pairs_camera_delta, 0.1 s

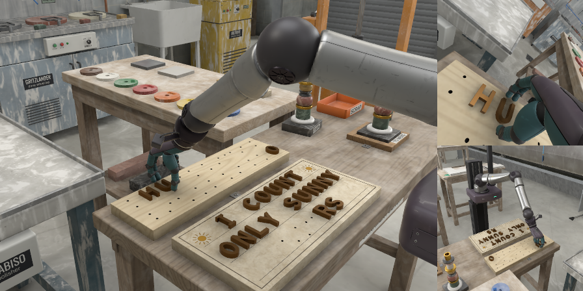R -139 92 1097, -1 90 43, -74 -29 60, 54, tips 15 12 125, 24 81 125, 6 82 126, -10 40 66, -22 39 59. Base. Camera 601, 1 -90 -43

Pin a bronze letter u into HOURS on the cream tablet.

position x=-1 y=+5 z=+2 grip=-10 thumb thumb_x=+0 thumb_y=+5 thumb_z=+0 index index_x=+0 index_y=-5 index_z=+0 middle middle_x=+0 middle_y=-5 middle_z=+0 ring ring_x=+0 ring_y=+0 ring_z=+0 little little_x=+0 little_y=+0 little_z=+0 | base forward=+0 left=+0 turn_left=+0.0
